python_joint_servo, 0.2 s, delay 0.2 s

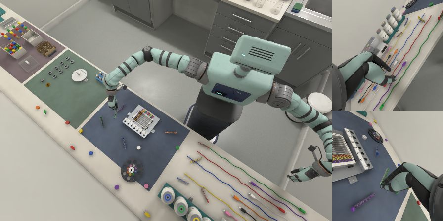R joints -21 83 26 77 128 -64 -22, 379 -645 96, 4 1 -100, 99 16 4, 0, tips 13 33 105, 14 45 106, 5 37 56. L joints 6 71 29 118 120 -104 28, 398 405 192, 0 0 -100, -88 48 0, 8, tips 13 -24 105, 13 -54 105, 6 -36 62. Torso joints 240. Base. Camera 617 -161 1012, -35 -16 -92, -38 93 -2
right.servo_j([-0.374, 1.454, 0.457, 1.339, 2.239, -1.123, -0.392])
right.gripper.move(0.000)
right.move_thumb(0.013, 0.033, 0.105)
right.move_index(0.014, 0.045, 0.106)
right.move_middle(0.005, 0.037, 0.056)
left.servo_j([0.113, 1.239, 0.514, 2.060, 2.103, -1.818, 0.486])
left.gripper.move(0.008)
left.move_thumb(0.013, -0.024, 0.105)
left.move_index(0.013, -0.054, 0.105)
left.move_middle(0.006, -0.036, 0.062)
torso.move(0.240)
base.move(0.000, 0.000, 0.000)

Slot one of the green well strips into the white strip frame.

right.servo_j([-0.371, 1.453, 0.456, 1.335, 2.241, -1.125, -0.395])
right.move_thumb(0.013, 0.040, 0.102)
right.move_index(0.015, 0.037, 0.103)
left.servo_j([0.115, 1.243, 0.511, 2.061, 2.105, -1.816, 0.491])
left.gripper.move(0.009)
left.move_thumb(0.013, -0.024, 0.104)
left.move_index(0.013, -0.055, 0.105)
base.move(0.030, 0.056, -0.039)
